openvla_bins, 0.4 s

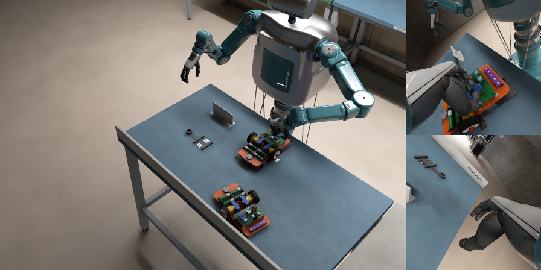R -60 -310 2145, 1 72 69, -74 47 -48, 62, tips 15 8 124, 24 85 125, 6 86 125. L 357 10 1873, 6 74 67, 68 46 -57, 7, tips 18 -31 106, 19 -62 108, 6 -45 63. Base. Camera 1389, 0 -72 -69

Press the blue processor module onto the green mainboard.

128 128 128 128 128 128 166 128 128 128 128 128 128 128 128 128 127 134 133 129 128 128 0 128 128 128 128 128 128 128 128 128 128 128 128
